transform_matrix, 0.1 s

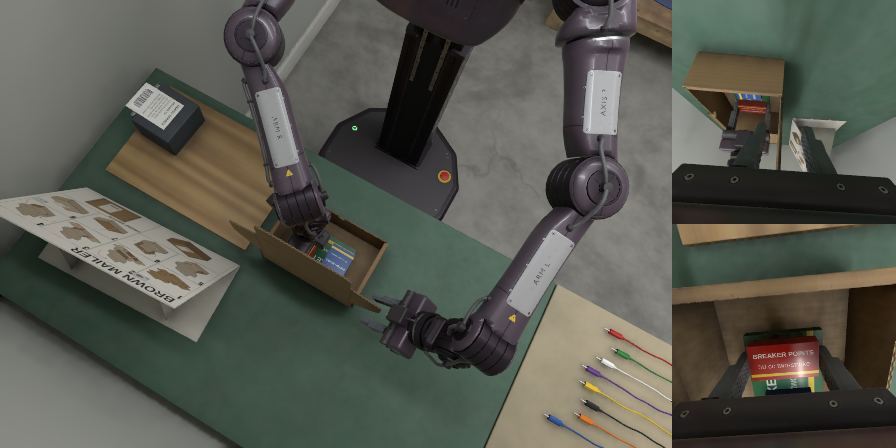R 515 -13 829, 0 0 -100, -100 0 0, 74. L 596 186 956, 0 -71 -71, 100 0 0, 40. Base. Camera 773 167 1974, -27 -13 -95, -51 86 3
right matrix: -0.001 -1.000 0.001 0.515 -1.000 0.001 -0.004 -0.013 0.004 -0.001 -1.000 0.829; gripper: 0.074
left matrix: 0.002 1.000 0.001 0.596 0.706 -0.001 -0.708 0.186 -0.708 0.002 -0.706 0.956; gripper: 0.040
base: 0.000 0.000 0.000

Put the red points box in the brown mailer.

right matrix: -0.002 -1.000 0.003 0.515 -1.000 0.002 -0.004 -0.014 0.003 -0.003 -1.000 0.829; gripper: 0.086
left matrix: 0.001 1.000 0.000 0.596 0.707 -0.001 -0.707 0.185 -0.707 0.001 -0.707 0.956
